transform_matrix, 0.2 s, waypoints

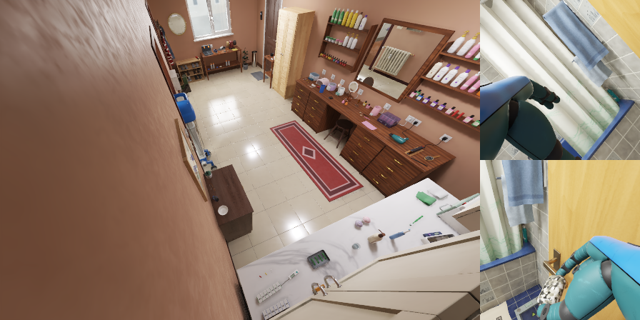R 549 -151 267, 50 35 -79, 57 -82 0, 30, tips 16 15 124, 15 75 125, 6 45 63. L 552 122 285, 51 -19 -84, -79 28 -55, 96, tips 15 12 123, 21 -106 124, 4 -106 125. Base. Camera -145 2108 1570, -20 -60 -77, -92 39 -6
right matrix: 0.650 0.570 0.503 0.549 0.452 -0.822 0.348 -0.151 0.611 0.001 -0.791 0.267; gripper: 0.030; thumb: 0.016 0.015 0.124; index: 0.015 0.075 0.125; middle: 0.006 0.045 0.063
left matrix: -0.340 -0.788 0.513 0.552 -0.940 0.284 -0.187 0.122 0.002 -0.546 -0.838 0.285; gripper: 0.096; thumb: 0.015 0.012 0.123; index: 0.021 -0.106 0.124; middle: 0.004 -0.106 0.125
base: 0.000 0.000 0.000

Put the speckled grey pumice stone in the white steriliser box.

right matrix: 0.650 0.570 0.502 0.550 0.451 -0.822 0.349 -0.151 0.611 0.000 -0.792 0.266; gripper: 0.014; thumb: 0.016 0.029 0.122; index: 0.016 0.061 0.122; middle: 0.007 0.045 0.063
left matrix: -0.340 -0.789 0.512 0.553 -0.940 0.285 -0.187 0.121 0.002 -0.545 -0.839 0.285; thumb: 0.015 0.013 0.123; middle: 0.004 -0.107 0.125
base: -0.057 0.000 0.000
